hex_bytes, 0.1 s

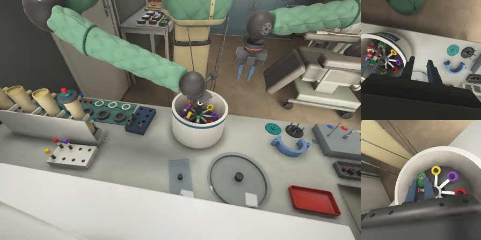R 96 469 602, 26 73 63, 75 26 -61, 15. L 281 394 646, 1 100 0, 97 0 -24, 32. Base. Camera 1429, 0 72 70, 100 -1 0

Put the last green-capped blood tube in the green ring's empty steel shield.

7D57F9894800800800FFF800800800800800800B5B800800800
